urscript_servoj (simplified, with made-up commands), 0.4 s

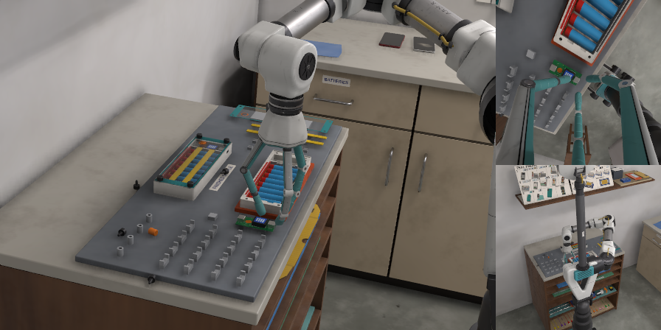R joints 117 36 -111 113 -78 76 70, 437 -70 53, 0 0 -100, -100 -4 0, 37, tips 0 -25 200, 21 12 200, -21 12 200. Torso joints 272. Base. Camera 109 1169 757, 27 -86 -43, -94 -33 7
servoj([2.0429, 0.6352, -1.9440, 1.9784, -1.3585, 1.3294, 1.2189])
rq_move(202)
set_thumb([0.000, -0.025, 0.200])
set_index([0.021, 0.012, 0.200])
set_middle([-0.021, 0.012, 0.200])
set_torso([0.272])
set_base([0.000, 0.000, 0.0000])

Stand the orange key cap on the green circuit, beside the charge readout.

servoj([2.0281, 0.5333, -1.9159, 1.7779, -1.3055, 1.3617, 1.2235])
rq_move(237)
set_thumb([0.000, -0.011, 0.197])
set_index([0.008, 0.004, 0.196])
set_middle([-0.008, 0.004, 0.196])
